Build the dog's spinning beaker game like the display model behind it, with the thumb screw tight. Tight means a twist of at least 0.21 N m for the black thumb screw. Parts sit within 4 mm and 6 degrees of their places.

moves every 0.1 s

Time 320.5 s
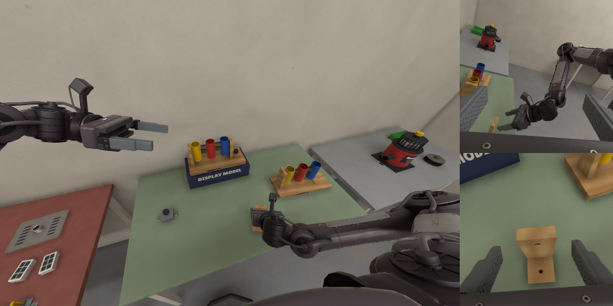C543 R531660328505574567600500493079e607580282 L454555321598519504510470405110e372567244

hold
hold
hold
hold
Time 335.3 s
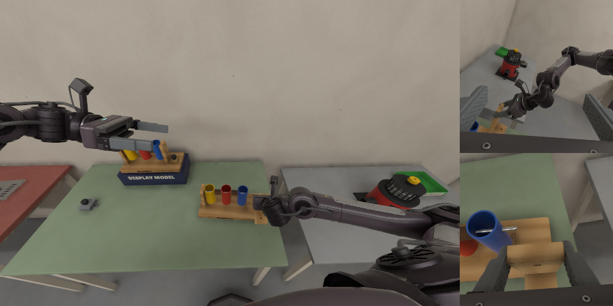C543 R532649337504575566600500494056e610583275 L454555321598519504510470405110e372567243

hold
hold
hold
hold
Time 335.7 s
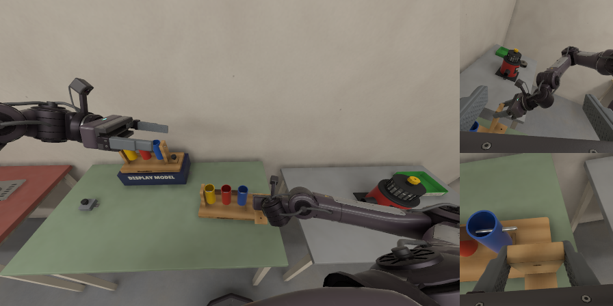C543 R532649337504575566600500494056e610583275 L454555321598519504510470405110e372567243

hold
R499501500500497500500
R499502502500492500500
R500504505500486500500
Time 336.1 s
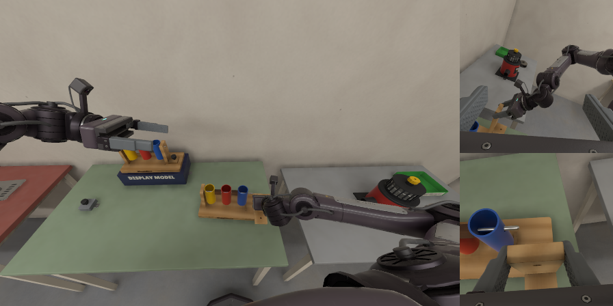C543 R531650338501575566600500499056e611580276 L454555321598519504510470405110e372567243

R499506507500480500500
R498507509501475500500
R498508509501473500500
R498508509500472500500
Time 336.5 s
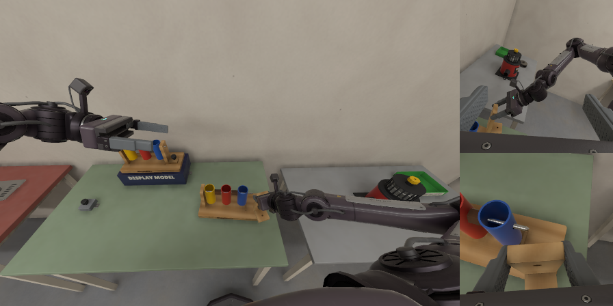C543 R530653342478574563594499533056e615570274 L454555321598519504510470405110e372567244

R498508508500473500500
R499507507501476500500
R499506505500480500500
R499504504500482500500
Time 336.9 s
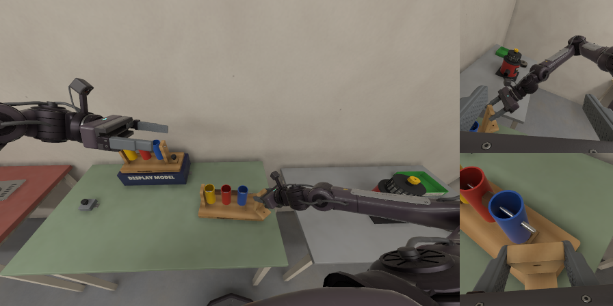C543 R530657346457574551576499565056e615567273 L454555321598519504510470405110e372567243

R498505504500482500500
R498507506500479500500
R499507507500475500500
R500508507500473500500
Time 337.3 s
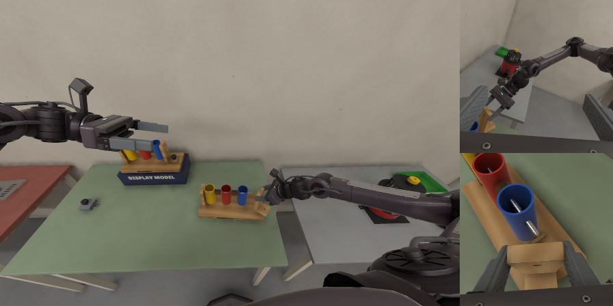C543 R529660349443574534551500586056e614571276 L454555321598519504510470405110e372567244

R500508506500473500500
R500508505500474500500
R500506505501477500500
R500504503501483500500
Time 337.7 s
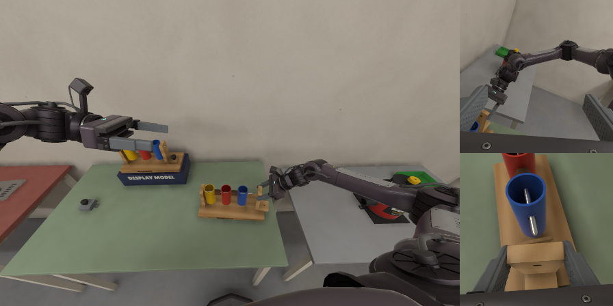C543 R529664352434574510515500599056e607578284 L454555321598519504510470405110e372567243

R500502500500490500500
R500500499500496499500
hold
hold
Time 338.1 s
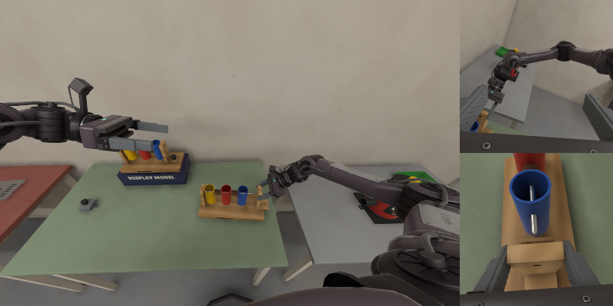C543 R529664352433575504505500600056e604579287 L454555321598519504510470405110e372567243

R500499499500500500500
R500499499
hold
hold
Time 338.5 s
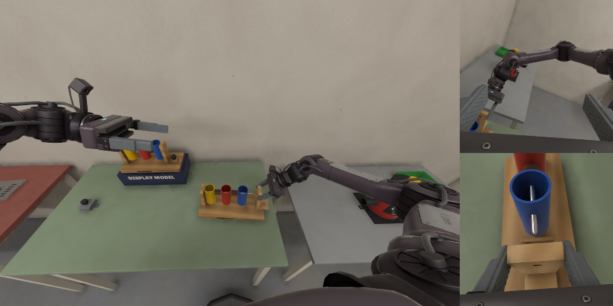C543 R529664352433574504505500600056e604579287 L454555321598519504510470405110e372567243

hold
hold
hold
hold
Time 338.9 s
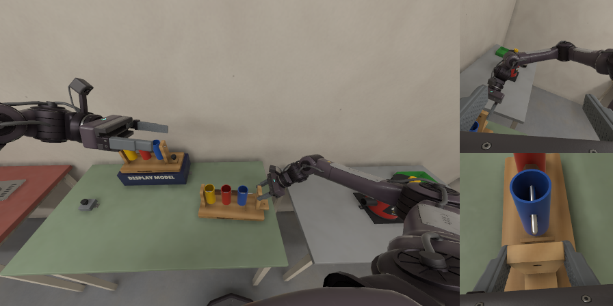C543 R529664352433574504505500600056e604579287 L454555321598519504510470405110e372567243

hold
hold
hold
hold
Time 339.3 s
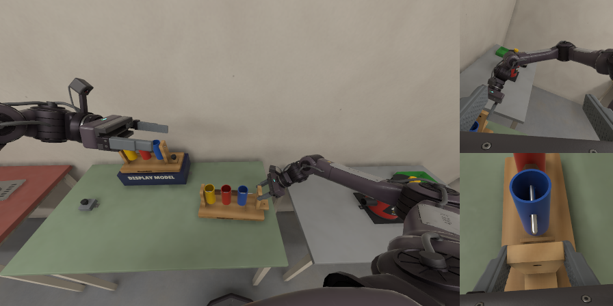C543 R529664352433575504505500600056e604579287 L454555321598519504510470405110e372567243

hold
hold
hold
hold
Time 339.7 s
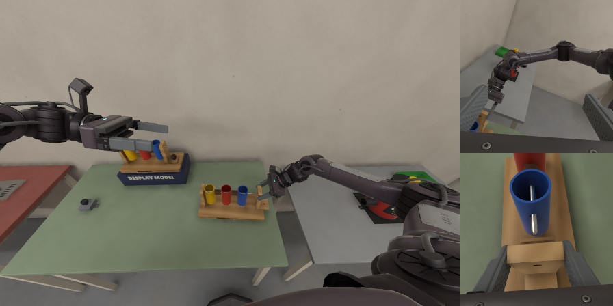C543 R529664352433575504505500600056e604579287 L454555321598519504510470405110e372567243

hold
hold
hold
hold
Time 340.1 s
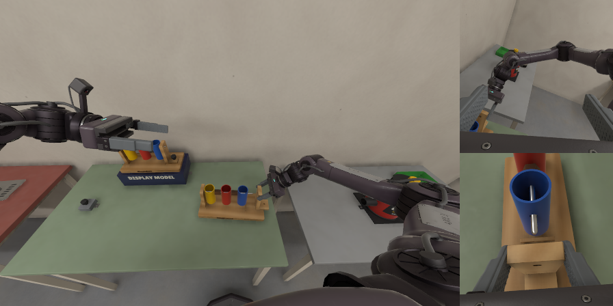C543 R529664352433574504505500600056e604579287 L454555321598519504510470405110e372567243

hold
hold
hold
hold
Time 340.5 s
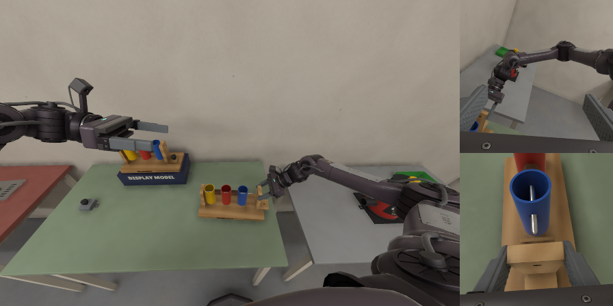C543 R529664352433575504505500600056e604579287 L454555321598519504510470405110e372567243

hold
hold
hold
hold
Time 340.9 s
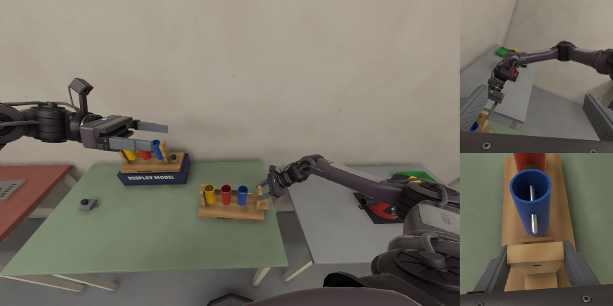C543 R529664352433575504505500600056e604579287 L454555321598519504510470405110e372567243

hold
hold
hold
hold
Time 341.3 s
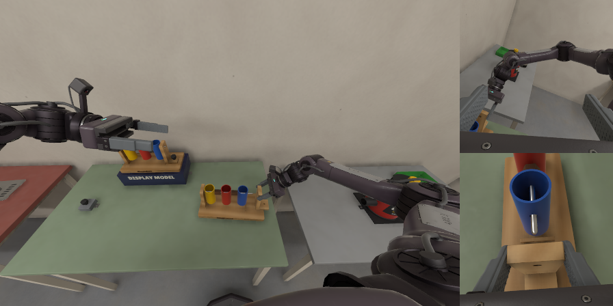C543 R529664352433575504505500600056e604579287 L454555321598519504510470405110e372567243

hold
hold
hold
hold
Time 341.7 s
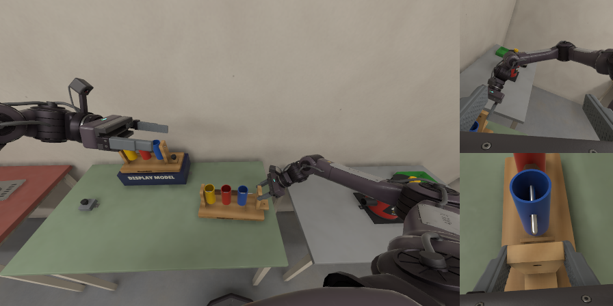C543 R529664352433575504505500600056e604579287 L454555321598519504510470405110e372567243

hold
hold
hold
hold
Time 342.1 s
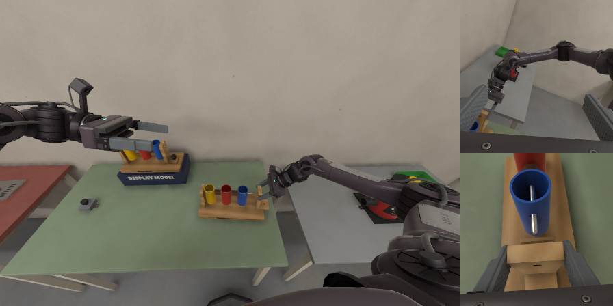C543 R529664352433575504505500600056e604579287 L454555321598519504510470405110e372567243

hold
hold
hold
hold
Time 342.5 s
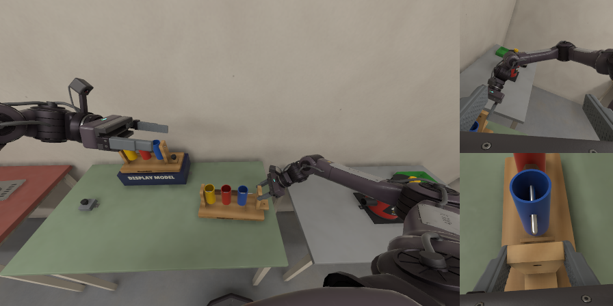C543 R529664352433575504505500600056e604579287 L454555321598519504510470405110e372567243

hold
hold
hold
hold
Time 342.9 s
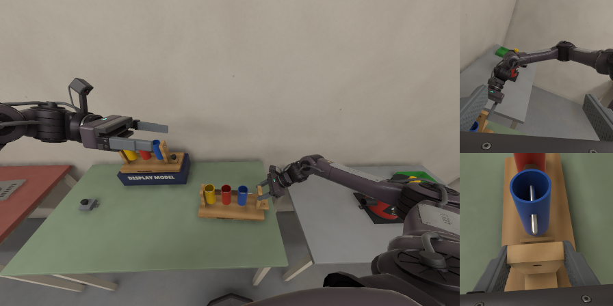C543 R529664352433575504505500600056e604579287 L454555321598519504510470405110e372567243

hold
hold
hold
hold
